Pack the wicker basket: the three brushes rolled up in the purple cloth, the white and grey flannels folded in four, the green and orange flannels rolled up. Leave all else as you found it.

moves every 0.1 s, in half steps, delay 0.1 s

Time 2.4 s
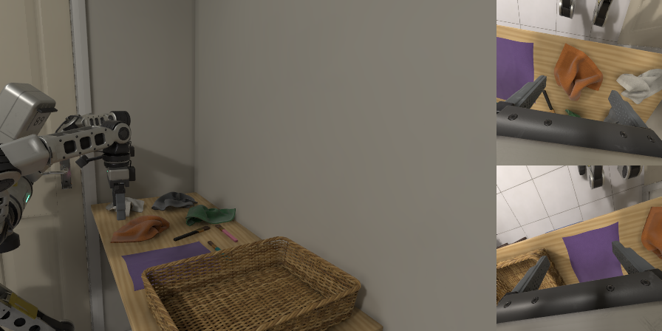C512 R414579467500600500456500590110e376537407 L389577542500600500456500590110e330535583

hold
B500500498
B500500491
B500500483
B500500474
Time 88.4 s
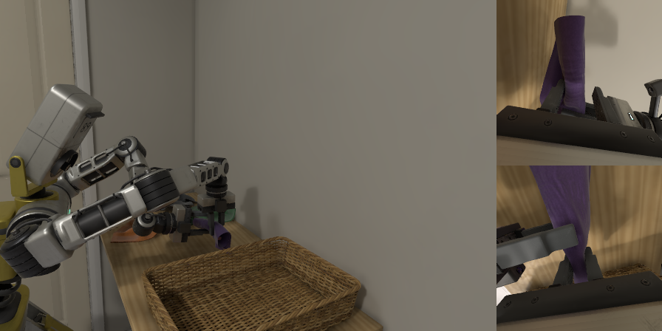C512 R479607500501600500588499547020e450553433 L474602511587515547513401507049e400548534

L477492492500500500500
R496500500499498502506 L456490480497500501500
R498500499500500500506 L446490475496500503500
R500500500500500500500 L445492479497500505500
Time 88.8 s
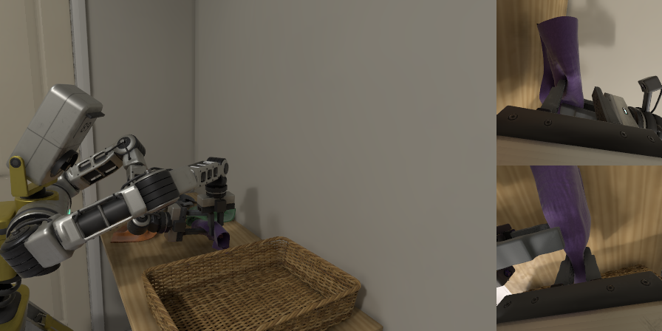C512 R478607499500600500588500548017e450553433 L469601508587516547514401508048e399547534

L452494501493498512500e480478519
L455494523488498521500e469474544
L459494532486500525500e460474560
L459494532486500526500
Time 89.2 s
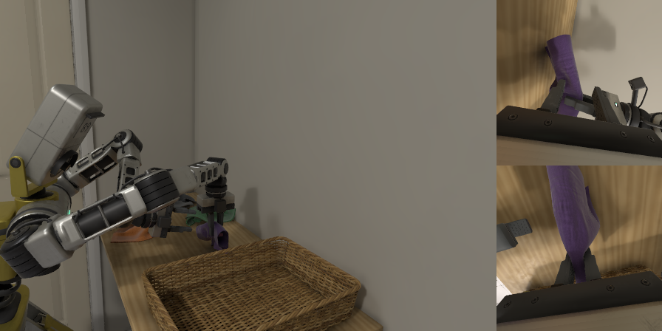C512 R478608499500600500588500548017e450553433 L458599508585526546523403513048e395542539

L459494532486500526500
L459496532488500525500
L459496532488500525500
L459494532486500525500
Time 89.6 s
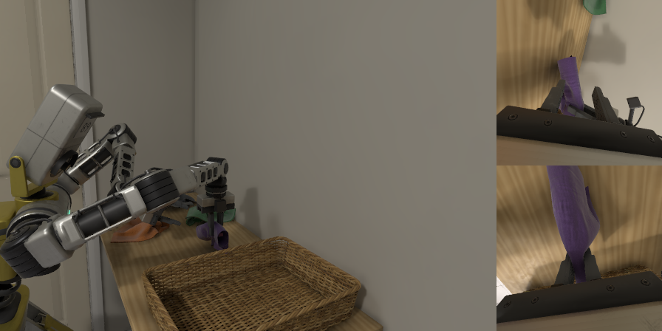C512 R478608499500600500588500548017e450553433 L449598515578547542541412523048e385539552

L460492535486500525500
L461492538486500525500
L462492536486500525500
L462492536486500525500e445506543
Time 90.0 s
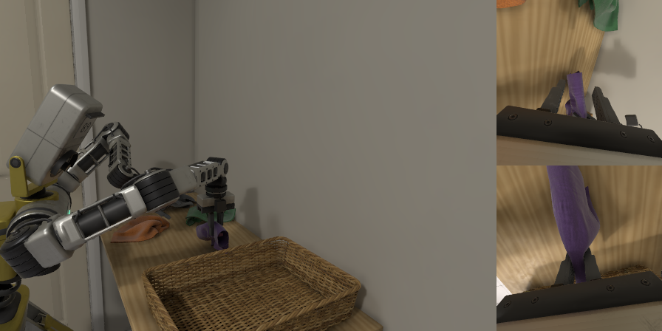C512 R478607499500600500588500548017e450553433 L440597523567564536556423531048e374539565

L461490538486500525500
L461490538486500525500
L463492539488498525500
L464492537489498524500
